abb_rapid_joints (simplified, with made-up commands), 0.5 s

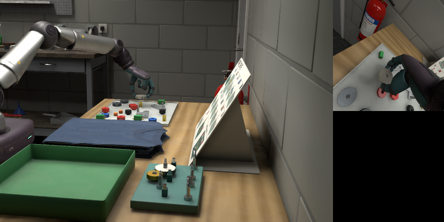R joints -77 61 -30 43 -6 58 61, 428 622 61, 0 0 -100, 99 14 0, 44, tips 15 17 125, 24 76 126, 6 75 125, -10 40 59, -21 40 53. Torso joints 565. Base. Camera 735 -1097 412, -11 97 -24, 99 12 2
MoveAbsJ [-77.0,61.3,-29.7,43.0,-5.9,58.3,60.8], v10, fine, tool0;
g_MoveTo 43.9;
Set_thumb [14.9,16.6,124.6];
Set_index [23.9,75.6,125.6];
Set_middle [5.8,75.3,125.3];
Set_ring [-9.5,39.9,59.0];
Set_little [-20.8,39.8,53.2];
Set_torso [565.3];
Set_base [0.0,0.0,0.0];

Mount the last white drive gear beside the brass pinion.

MoveAbsJ [-77.6,39.5,-34.1,78.3,-8.0,41.1,52.0], v300, fine, tool0;
g_MoveTo 28.9;
Set_thumb [15.9,32.1,122.4];
Set_index [22.8,67.5,124.4];
Set_middle [6.5,68.9,124.2];
Set_ring [-9.6,40.4,57.3];
Set_little [-20.9,40.8,51.9];
Set_base [0.0,-0.1,0.0];
